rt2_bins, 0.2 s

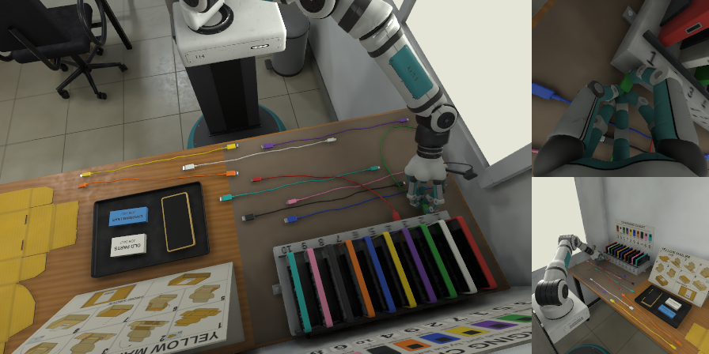R 699 495 841, 64 -4 -76, -25 -95 -16, 2, tips 0 -10 145, 34 -13 146, 11 8 145, 3 2 148, -6 -2 150. Base. Camera 843 25 1599, -38 6 -92, 20 98 -2

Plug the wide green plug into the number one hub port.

0 128 128 129 128 115 128 254 128 128 128 128 128 128 128 128 128 128 128 128 128 128 128 128 128 128
